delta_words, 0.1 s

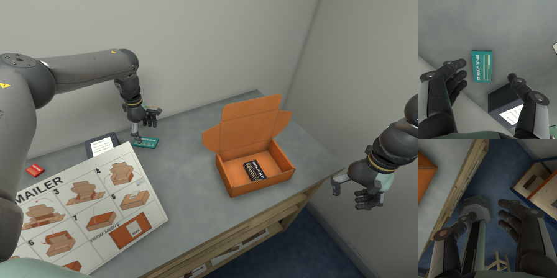R 405 544 282, -1 100 -3, 92 0 -40, 40, tips 0 -30 145, 23 28 146, 0 28 146, -23 28 146. L -265 594 595, 1 100 1, -23 2 -97, 77, tips 0 48 145, 23 -46 147, 0 -46 147, -23 -47 147. Base. Camera 688, 0 73 68, 100 0 0

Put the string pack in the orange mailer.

R right 0 tipaway 0 open 1i500500500m500500500r500500500 L left 18 up 2 away 20 tipnear 1 ccw 4 tipleft 1 open 1t500500500i500500500m500500500r500500500
